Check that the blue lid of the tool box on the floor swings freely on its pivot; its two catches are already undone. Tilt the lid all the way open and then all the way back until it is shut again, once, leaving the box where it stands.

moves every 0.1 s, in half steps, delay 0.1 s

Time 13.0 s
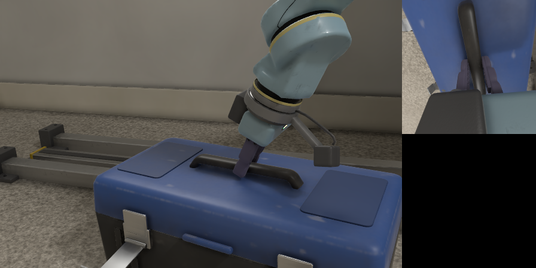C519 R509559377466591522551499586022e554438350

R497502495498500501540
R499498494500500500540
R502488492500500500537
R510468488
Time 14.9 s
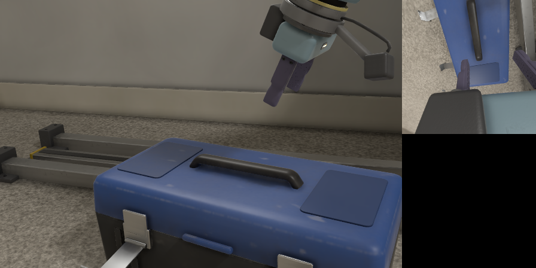C519 R518532369465591521551500586072e566412344

hold
hold
hold
hold
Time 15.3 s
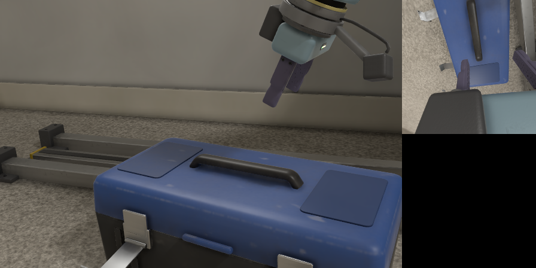C519 R518533369465591521551500586072e565412344

hold
hold
hold
hold
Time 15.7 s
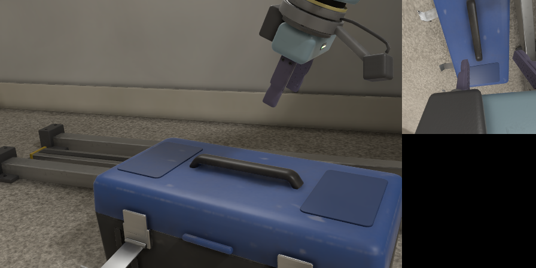C519 R518533369465591521551500586072e565412344

done
